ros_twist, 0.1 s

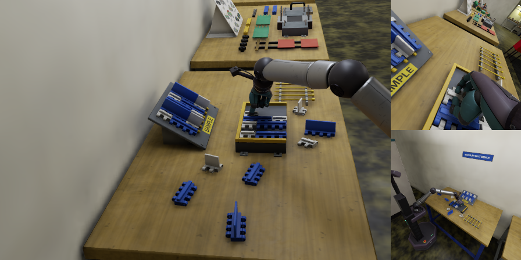R 602 -485 52, 23 8 -97, -3 -100 -9, 2, tips 17 35 106, 18 59 109, 6 45 65, -10 42 58, -22 41 53. Base. Camera 471 1023 766, 20 -87 -45, -98 -18 -8

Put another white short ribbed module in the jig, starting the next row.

twist: {linear: {x: 0.000, y: 0.000, z: 0.000}, angular: {x: 0.00, y: 0.00, z: 0.00}}
gripper: {position: 0.007}
thumb: {thumb_x: 0.000, thumb_y: 0.000, thumb_z: 0.000}
index: {index_x: 0.000, index_y: 0.000, index_z: 0.000}
middle: {middle_x: 0.000, middle_y: 0.000, middle_z: 0.000}
ring: {ring_x: 0.000, ring_y: 0.000, ring_z: 0.000}
little: {little_x: 0.000, little_y: 0.000, little_z: 0.000}
cmd_vel: {linear: {x: 0.000, y: 0.000}, angular: {z: 0.00}}
